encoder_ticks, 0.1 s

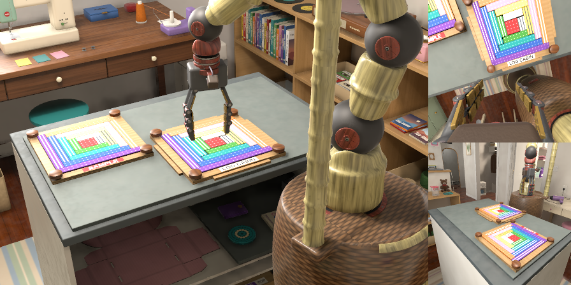R joints -23 -16 27 118 1 50 50, 366 149 183, 1 1 -100, -45 -89 -1, 80. Torso joints 213. Base. Camera -697 990 920, 68 -54 -50, -64 -77 -3
1782,1869,2359,3393,2054,2614,2617,80,213,0,0,2048

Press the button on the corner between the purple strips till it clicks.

done
